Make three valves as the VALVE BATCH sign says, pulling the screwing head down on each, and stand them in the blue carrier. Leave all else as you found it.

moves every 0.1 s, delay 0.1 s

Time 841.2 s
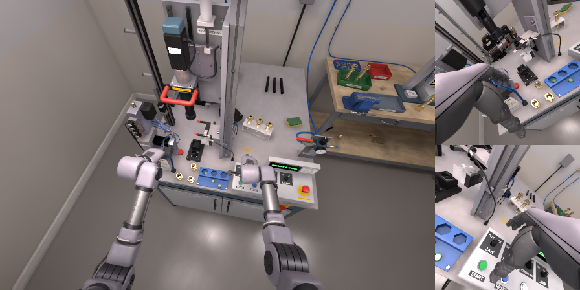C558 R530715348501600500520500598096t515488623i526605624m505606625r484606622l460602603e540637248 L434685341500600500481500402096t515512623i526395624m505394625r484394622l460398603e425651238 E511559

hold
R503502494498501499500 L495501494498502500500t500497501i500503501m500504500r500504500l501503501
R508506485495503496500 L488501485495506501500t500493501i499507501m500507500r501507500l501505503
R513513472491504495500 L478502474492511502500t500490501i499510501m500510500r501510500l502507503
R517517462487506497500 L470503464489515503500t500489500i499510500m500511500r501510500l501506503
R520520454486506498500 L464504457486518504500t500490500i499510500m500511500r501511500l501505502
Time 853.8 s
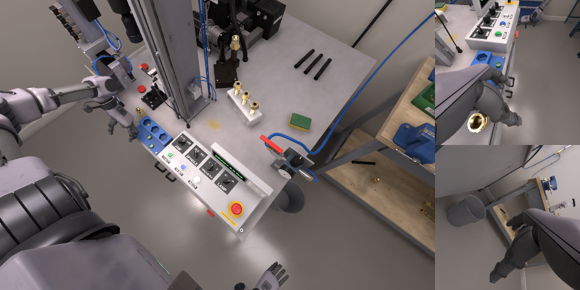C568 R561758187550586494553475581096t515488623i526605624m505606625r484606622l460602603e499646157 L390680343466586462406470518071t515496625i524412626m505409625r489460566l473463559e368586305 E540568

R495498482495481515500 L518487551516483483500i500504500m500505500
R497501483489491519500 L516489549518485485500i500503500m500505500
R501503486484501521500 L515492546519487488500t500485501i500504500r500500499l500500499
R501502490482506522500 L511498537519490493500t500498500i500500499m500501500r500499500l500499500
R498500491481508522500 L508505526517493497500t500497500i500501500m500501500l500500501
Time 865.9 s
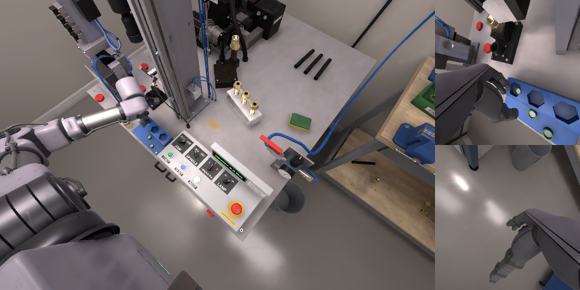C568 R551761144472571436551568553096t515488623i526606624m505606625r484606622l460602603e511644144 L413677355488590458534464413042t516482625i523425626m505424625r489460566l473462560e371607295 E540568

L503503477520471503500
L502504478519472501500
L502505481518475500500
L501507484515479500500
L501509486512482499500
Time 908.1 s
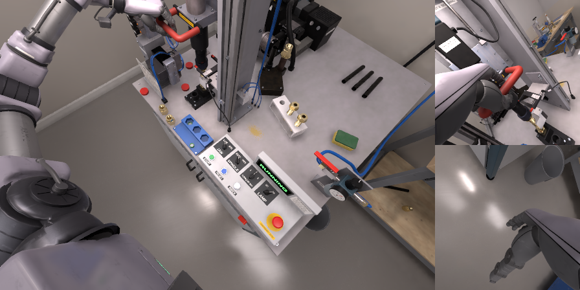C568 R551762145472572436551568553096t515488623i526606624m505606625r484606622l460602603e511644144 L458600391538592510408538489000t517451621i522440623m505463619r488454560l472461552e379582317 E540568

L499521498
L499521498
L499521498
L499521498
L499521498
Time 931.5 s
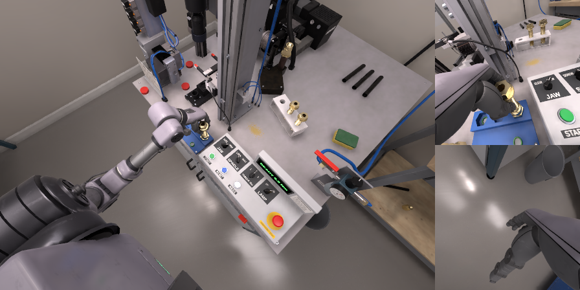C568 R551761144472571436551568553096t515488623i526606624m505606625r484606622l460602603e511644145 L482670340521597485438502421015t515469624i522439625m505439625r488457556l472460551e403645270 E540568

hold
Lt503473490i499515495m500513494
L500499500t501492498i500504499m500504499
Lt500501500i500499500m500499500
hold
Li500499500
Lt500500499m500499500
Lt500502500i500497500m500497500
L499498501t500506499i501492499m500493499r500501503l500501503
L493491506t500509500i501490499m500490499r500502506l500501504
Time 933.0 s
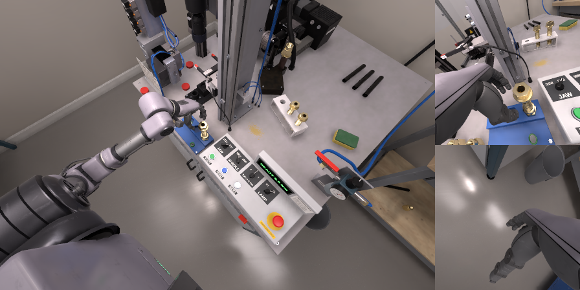C568 R550761144471571436551568553096t515488623i526606624m505606625r484606622l460602603e511644144 L475662347520597489439503421050t515485624i523421626m505421625r489460564l473462558e390635280 E540568

L479512531518495511500i500499500r500500501
L485513524515496510500
L491509513509497506500
hold
hold
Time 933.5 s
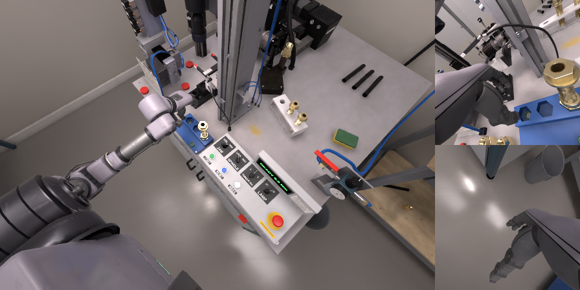C568 R551761144472571436551568553096t515488623i526606624m505606625r484606622l460602603e511644145 L465667361504599514444514419055t515488624i524418625m505418625r489460566l473462560e393638277 E540568

hold
hold
hold
Lt500501500i500499500m500501500
Lt500506501i501493501m500510497
Lt500514501i501485501m500529480
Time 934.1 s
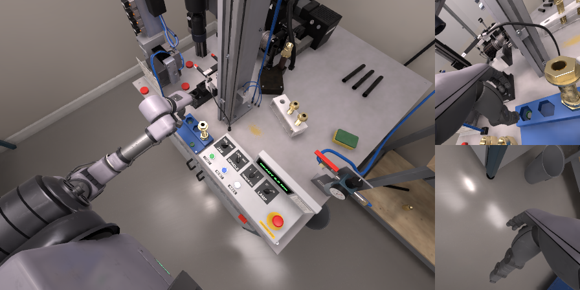C568 R551761144472571436551568553096t515488623i526606624m505606625r484606622l460602603e511644144 L465667362504599515444515419055t515488624i524418625m505418625r489460566l473462560e394639277 E540568

Lt500520500i502481500m500535461
Lt500518498i501485498m500525456
Lm500510471
hold
Lm500501496
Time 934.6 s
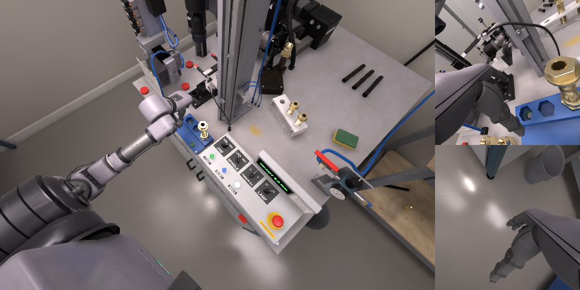C568 R551761144472571436551568553096t515488623i526606624m505606625r484606622l460602603e511644144 L465667362504599515444515419070t515511623i526396625m505456579r489460566l473462560e394639277 E540568

hold
L499501507503498501500t500497501i499508501
L496503518507496502500t500493501i499511501
L493506531512492504500t501490501i499513501
L490508544516489507500t500489500i499511500
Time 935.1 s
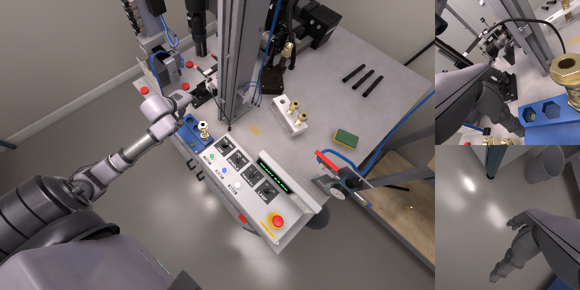C568 R551761144472571436551568553096t515488623i526606624m505606625r484606622l460602603e511644144 L464667365502598520446518418065t515509624i525403625m505457575r489460566l473462560e396640277 E540568

L489510550519488509500t500490500i499511500
L489511553521487510500t500490500i500505500
L491513549521489512500i500505500
L495513540520493515500t500494500
L498514533516496521500t500495500i500503500
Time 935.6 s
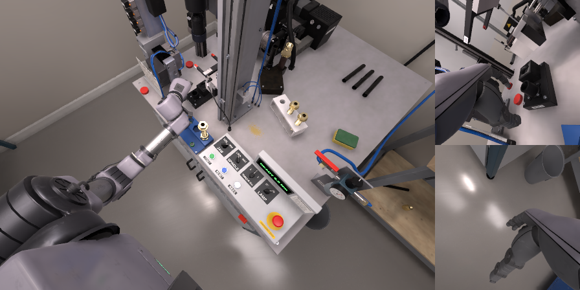C568 R551761144472571436551568553096t515488623i526606624m505606625r484606622l460602603e511644144 L458672392480585549459538417042t515494624i524416626m505457575r489460566l473462560e414645280 E540568

L500517530510498529500t499500500i500501500
L501518529502501530500t500492500i499509499m500500498r500500499l500500499
L500520526493505526500t500501500i500501500m500500499r500501500l500501500
L498518521488506517500t500498500i500502500r500501500
L499514515488506506500t500501500i500495500m500500501r500500501
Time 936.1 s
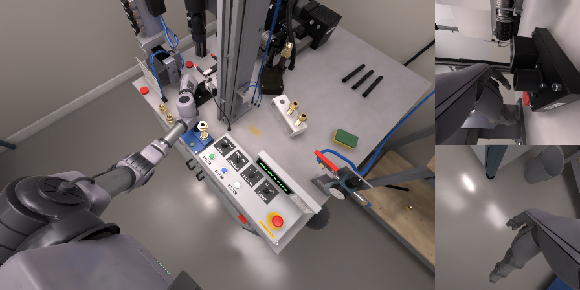C568 R551761144472571436551568553096t515488623i526606624m505606625r484606622l460602603e511644144 L456681409446561558443524422032t515487624i523424625m505457573r489460566l473462559e431643292 E540568

L502510511489506499500i500497500
L502507508491505494500l500499500
L502505506494503493500
L500505504496502494500
L499504503498501496500
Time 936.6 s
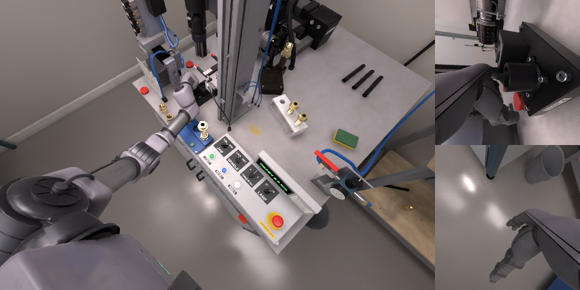C568 R551761144472571436551568553096t515488623i526606624m505606625r484606622l460602603e511644144 L457687414451571551435510424035t515488624i524419625m505457574r489460567l473462560e435639298 E540568

hold
hold
hold
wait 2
L500501499
hold
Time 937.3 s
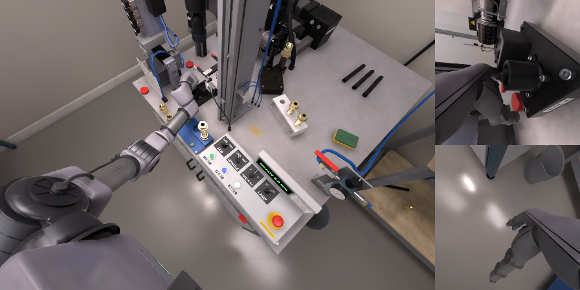C568 R551761144472571436551568553096t515488623i526606624m505606625r484606622l460602603e511644144 L457688415454573550435511425035t515488624i524419625m505457574r489460567l473462560e435639299 E540568

L500501500
hold
hold
L496506504499500500500t500498500i500502500
L493511508t500495500i499505500
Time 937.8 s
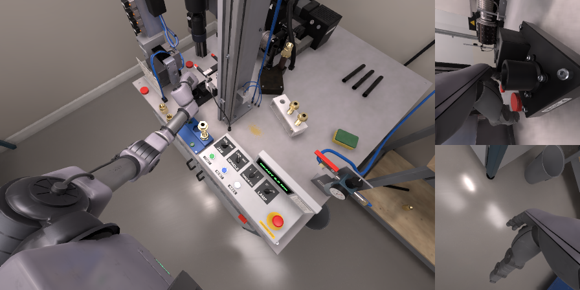C568 R551761144472571436551568553096t515488623i526606624m505606625r484606622l460602603e511644144 L457688415454573550435511425035t515488624i524419625m505457574r489460567l473462560e435639299 E540568

L493510507499501499500
L496507504t500496500i500505500
L498503502500500500500t500497500i500505500
Lt501497500i500505500
Lt501496500i499504500
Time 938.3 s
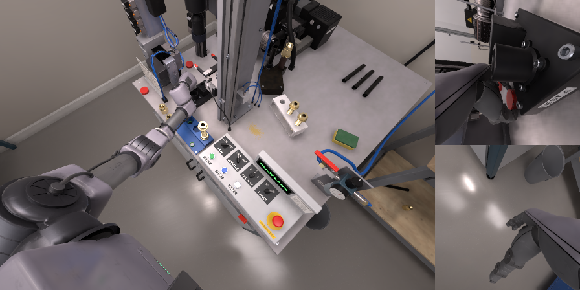C568 R551761144472571436551568553096t515488623i526606624m505606625r484606622l460602603e511644144 L454692418455574550435510425027t514483624i523426625m505457574r489460567l473462560e436637303 E540568

Lt501496500i499505500
Lt501498500i500502500
Lt501494499i499506499m500500498r500500498l500500498
Lt501493499i499507498m500500497r500500497
Lt501492499i499509498m500500497r500500497l500500497
Lm500500497r500500497
L499500499m500500497r500500497l500500498
L500498499500500501500m500500497r500500497l500500498
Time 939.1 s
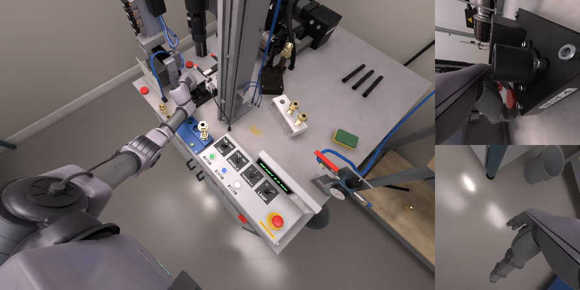C568 R551761144472571436551568553096t515488623i526606624m505606625r484606622l460602603e511644144 L454692418455574550435511425024t514481624i523428625m505457571r489460563l473462557e436637303 E540568

L501494500500498504500t502494499i500507499m500500497r500500497l500500498
L503490500499497507500t502495499i500505499m500500497r500499498l500499498
L506485497500495511500m500499499
L508482493503494514500t501495499r500499500l500499500
L509482489509498510500t500495500m500500501
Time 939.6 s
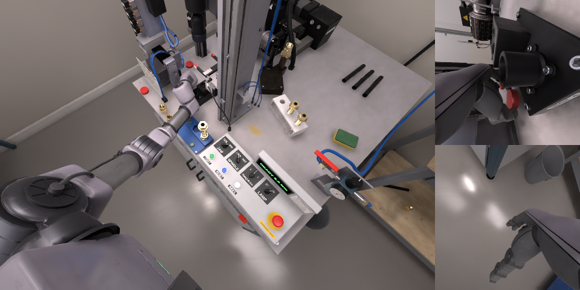C568 R551761144472571436551568553096t515488623i526606624m505606625r484606622l460602603e511644144 L455688417446569547437504422024t515481624i523428625m505456566r488459559l473461554e439637302 E540568

L508483486514503504500
L505483482516506497500t500494499r500500501
L505482479515508492500t501493499i500506499
L507478471514510490500t501492499m500500499r500500499l500500499
L510475463512512492500i499507499m500499498r500499498
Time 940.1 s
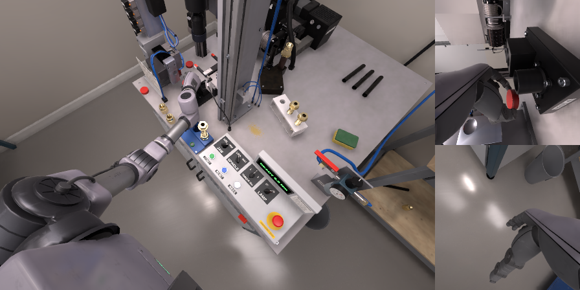C568 R551761144472571436551568553096t515488623i526606624m505606625r484606622l460602603e511644144 L459677409446555564434520427024t514481624i523428625m505456567r488459560l473461554e431643291 E540568

L513474454509514497500l500500498
L515474449505516502500
L516475449501516504500m500500499r500500499
L516478454498515502500
L517480457494513501500
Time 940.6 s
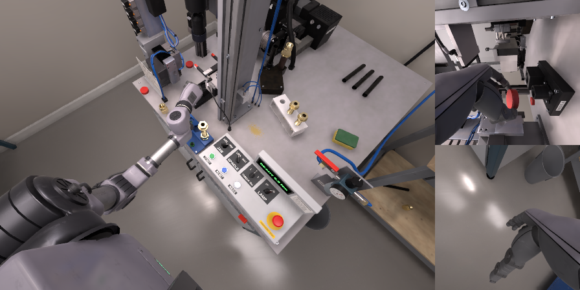C568 R551761144471571436551568553096t515488623i526606624m505606625r484606622l460602603e511644145 L467663386467548581419531449024t514481624i523428626m505455565r488458558l473461552e415648271 E540568

L515482461491510501500
L516482461488509502500
L517482460486510505500
L517483458484513511500
L517484457484517515500
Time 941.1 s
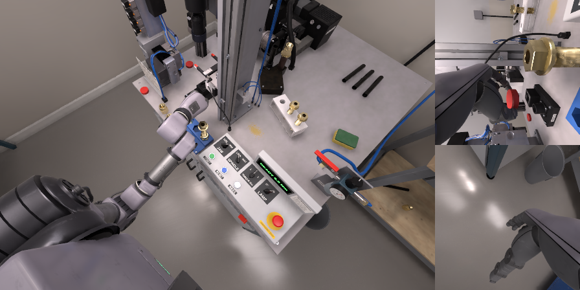C568 R551761144472571436551568553096t515488623i526606624m505606625r484606622l460602603e511644145 L475654364481561577410519462024t514481624i523428626m505456565r488458557l473461552e419651256 E540568

L516487460486519516500
L514490463489519516500
L511496470491516515500
L508503478493513512500
L505510488496508507500
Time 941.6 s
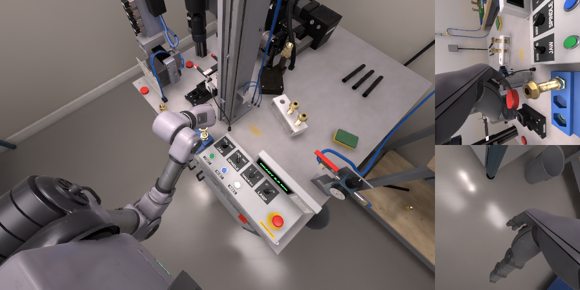C568 R551761144472571436551568553096t515488623i526606624m505606625r484606622l460602603e511644145 L483648343485571568401486492024t514481624i523428626m505456565r488458557l473461552e439652251 E540568

L502514495498503503500
L500511498t501494499l500499500
Lt502496499i500505499m500500501r500500501l500500501
L500501501m500500502r500500502
Ll500501502
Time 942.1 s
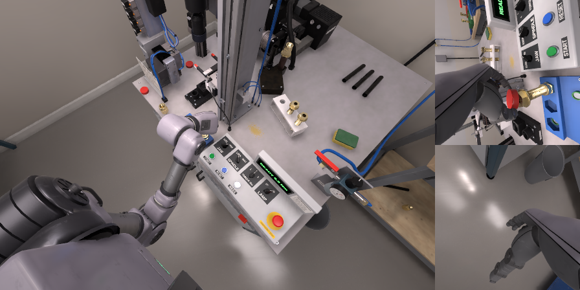C568 R551761144472571436551568553096t515488623i526606624m505606625r484606622l460602603e511644144 L484653339485573567402480500024t514481624i523428626m505456565r488458557l472461552e442652248 E540568

Lt501495500m500501502r500501502
L500500501
L501500503
L501502502
L500504501
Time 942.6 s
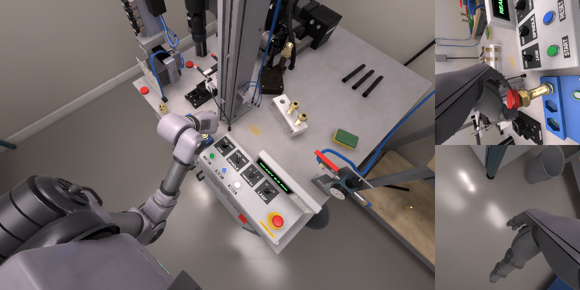C568 R551761144472571436551568553096t515488623i526606624m505606625r484606622l460602603e511644144 L484653340485573567402480500024t515482624i523429626m505457568r488459560l473461554e441652249 E540568

L498504500t500494499
L495502500
L494500500500500499500
L495500500500500498500
L495501500500500493500
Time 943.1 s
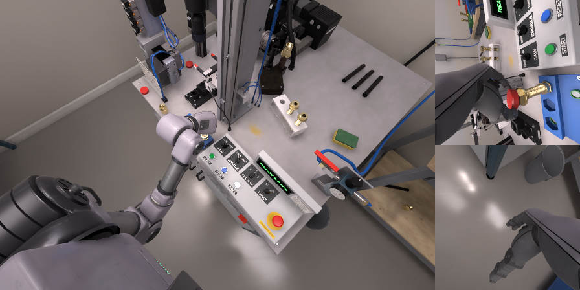C568 R551761144472571436551568553096t515488623i526606624m505606625r484606622l460602603e511644144 L483655340485573567402480500024t514481624i523428626m505457568r488459560l473461554e437652249 E540568

L496503500501500489500
L495504500501500486500
L496504500500501484500
L498504500500501486500i499506499
L499505500500500489500t500494500i499507499m500499499r500500499
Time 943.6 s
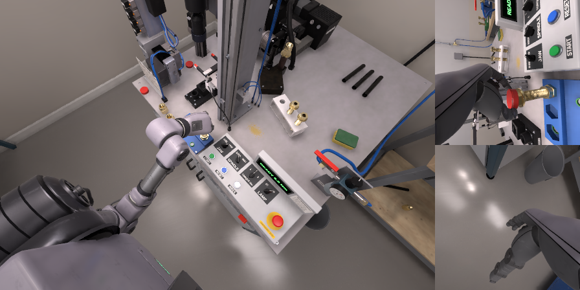C568 R551761144472571436551568553096t515488623i526606624m505606625r484606622l460602603e511644145 L481656341500574567400500500024t514481624i523428626m505457568r488459560l473461554e415650251 E540568

L501506499500500493500t500493499i499508498r500499499l500499499
L501505500t501494499i500507499
L501503500t501496499i500505499
hold
L500502500t502494500i500506499l500501501
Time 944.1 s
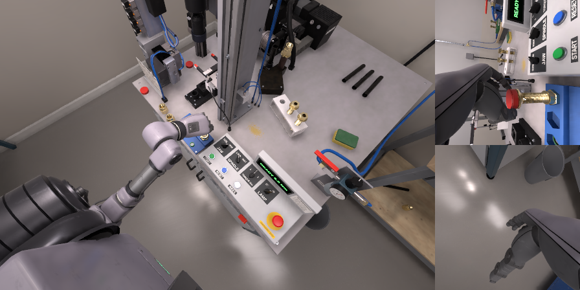C568 R551761144472571436551568553096t515488623i526606624m505606625r484606622l460602603e511644144 L482658340508574567401511500024t513481624i523428625m505456567r488458559l472461553e407648250 E540568

Ll500501500
hold
L500501500t501498500i500502500l500499500
L500500500t500501500i500499500l500499500
L500499500
Lt500501500i500499500
Lt500501500i500499500
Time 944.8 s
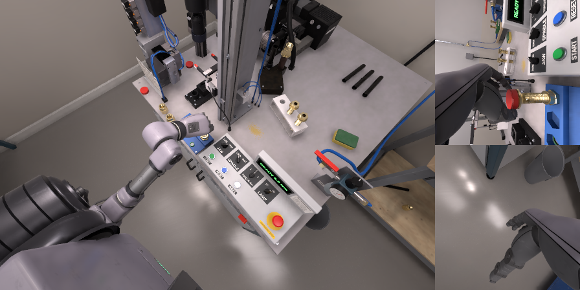C568 R551761144472571436551568553096t515488623i526606624m505606625r484606622l460602603e511644144 L482658340508574567401511500026t513482624i523427626m505456567r488458559l472461554e407648250 E540568

Lt500503499i500497500
Lt501506500i501493500m500500502r500501502l500501501
L500499500m500501504r500501504l500501503
L500492500t501503500m500501505r500501505l500501504
L500484500t501501500m500501505r500501504l500501504
L498483503498497498500i500499500r500501503l500501503
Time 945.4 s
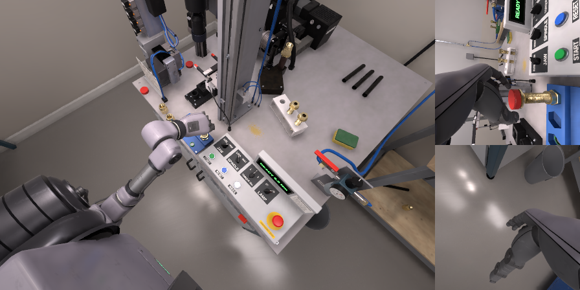C568 R551761144472571436551568553096t515488623i526606624m505606625r484606622l460602603e511644145 L482655340508574567401511500035t514488624i523420626m505457571r489459564l473462557e407648251 E540568

L495489506496494495500t501500500m500500502
L490494509493490492500
L486498513490487490500
L481504517489485490500
L476509519487485491500
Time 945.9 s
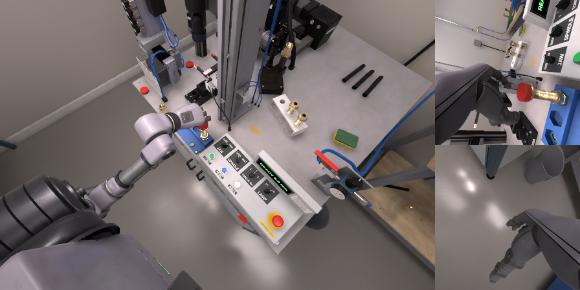C568 R551761144471571436551568553096t515488623i526606624m505606625r484606622l460602603e511644144 L477651345507581558404522482035t515488624i524419626m505457574r489460566l473463559e398644259 E540568

L468518521483486495500
L462525525481487500500
L457530527479488503500
L456531526479489503500
L458530524480489501500
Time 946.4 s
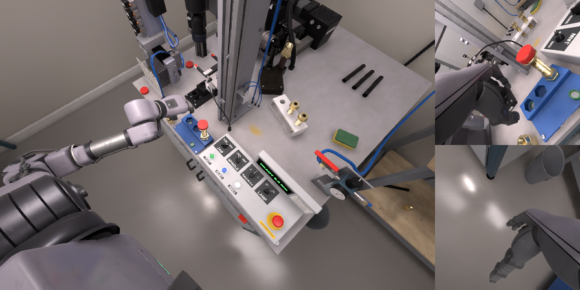C568 R551761144472571436551568553096t515488623i526606624m505606625r484606622l460602603e511644144 L458664356498596529413513452035t515488624i524419626m505457574r489460566l473463559e372619282 E540568

L462527521482489499500
L467524518484489497500
L473518515488490496500
L485509509494494498500
L494503503498497500500
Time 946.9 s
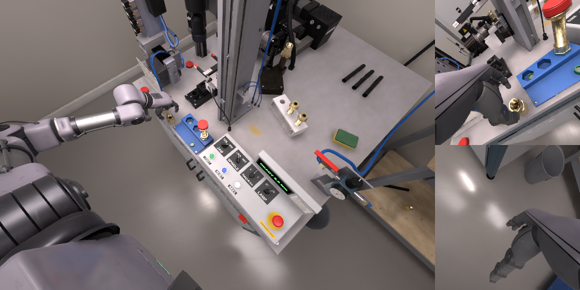C568 R551761144471571436551568553096t515488623i526606624m505606625r484606622l460602603e511644144 L440677365500600500424500435035t515488624i524419626m505457574r489460566l473463559e367601295 E540568

L500501500500499500500
hold
hold
Lt500502501i500497501m500500504
Lt500509501i501489501m500496520
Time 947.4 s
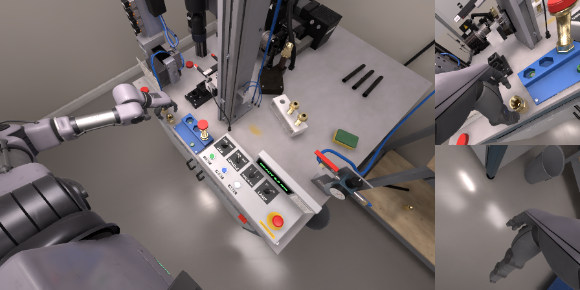C568 R551761144472571436551568553096t515488623i526606624m505606625r484606622l460602603e511644144 L439677366500600500425500434035t515488624i524419626m505457574r489460566l473463559e367601295 E540568

Lt500517500i501485500m500481540
Lt500520498i502480498m500450545
Lt500516498m500442530
Lm500464511
Lm500480500
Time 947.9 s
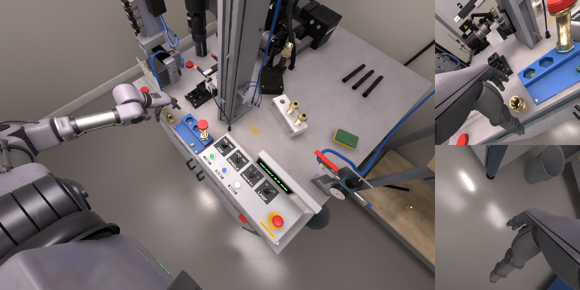C568 R551761144472571436551568553096t515488623i526606624m505606625r484606622l460602603e511644144 L440677366500600500425500434095t515511623i526395625m505405626r489460566l473463559e367602295 E540568

Li500499500
hold
hold
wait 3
L500499500t500493501i500502500m500502500
Lt500490502i499506501m500506500
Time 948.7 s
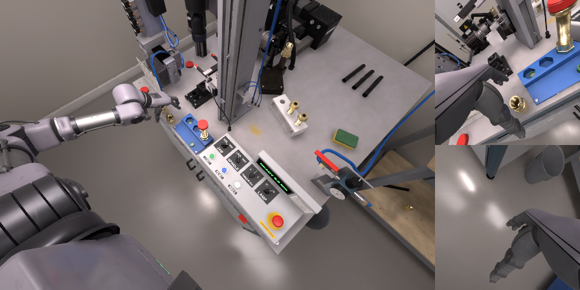C568 R551761144472571436551568553096t515488623i526606624m505606625r484606622l460602603e511644144 L440677366500600500425500434096t515513623i526395625m505394625r489460566l473463559e367602295 E540568

L500505500t500488501i499508500m500509500
L500511500t500489500i499507499m500511500
L501510499t500489500m500511500
Lt500489500i500506499m500511500
Lt500494500i499508500m500511500
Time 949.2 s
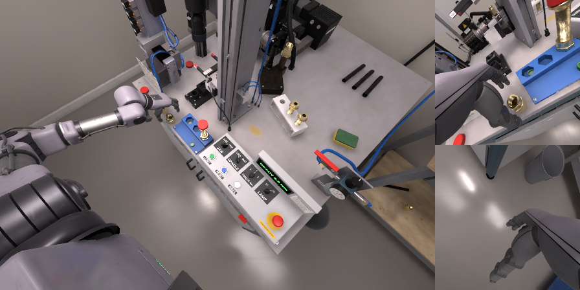C568 R551761144472571436551568553096t515488623i526606624m505606625r484606622l460602603e511644145 L440680365500600500425500434074t515496624i525407626m505407625r489460566l473463559e369607292 E540568

Lt500495500i499505500m500505500
Li500505500m500505500
Lt500498500i500505500
Lt500497500i500502500
Lt500501500m500500501
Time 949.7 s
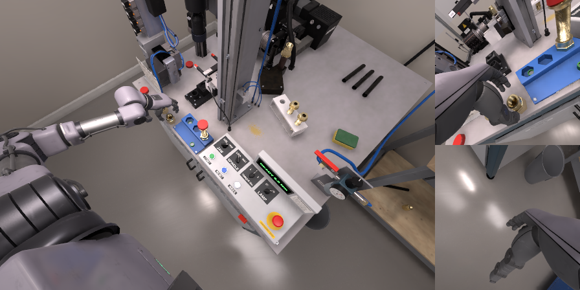C568 R551761144472571436551568553096t515488623i526606624m505606625r484606622l460602603e511644144 L440680365500600500425500434057t515488624i524416625m505418625r489460566l473463559e369607292 E540568

L500505500t500498500i500503500m500503500
L500513500t500496500i500505500m500505500
L500515499m500505500
L500511499t500496500i500505500m500505500
L500505500t500496500i500505500m500505500
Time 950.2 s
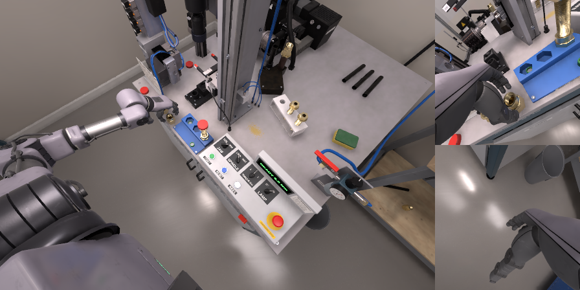C568 R551761144472571436551568553096t515488623i526606624m505606625r484606622l460602603e511644144 L440684365500600500425500434048t515485624i523421625m505422625r489460566l473463559e371613290 E540568

Lt500496500i500505500m500505500
L500500500t500496500i500505500m500505500
Lt500496500i500505500m500505500
Lt500496500i500505500m500505500
Lt500496500i500505500m500505500
